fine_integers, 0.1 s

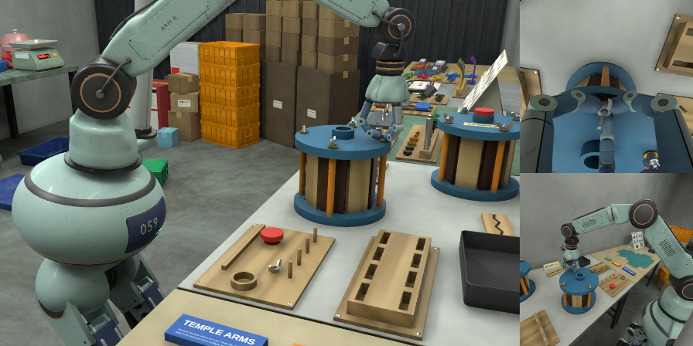R 516 279 185, 1 0 -100, -36 -93 -1, 10, tips 0 -16 132, 11 5 131, -10 7 132. Base. Camera 698 -905 516, -36 87 -33, 92 38 0
51599,27948,18527,-30842,5724,-90,1042,0,-1554,13155,1061,492,13140,-1023,698,13157,0,0,0

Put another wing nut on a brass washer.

51399,28062,18431,-29073,11783,-101,1276,0,-1751,13157,1266,545,13142,-1225,807,13162,2,10,3
